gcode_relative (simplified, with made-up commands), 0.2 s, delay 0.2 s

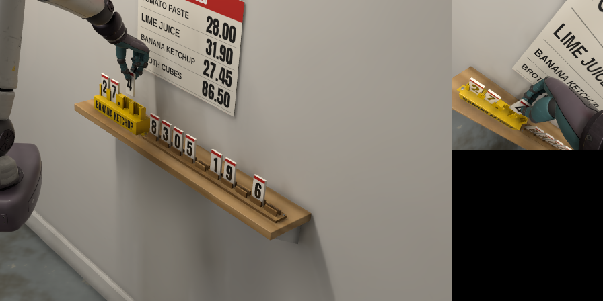R 349 459 1007, 2 0 -100, 77 64 1, 4, tips 15 37 125, 23 57 126, 7 56 125, -10 40 64, -21 39 58. Camera 409 -1344 1737, 11 88 -47, 99 -8 8

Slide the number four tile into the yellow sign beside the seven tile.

G91 G1 X0.3 Y0.2 Z-0.4 A0.0 B0.0 C0.0 S0.1
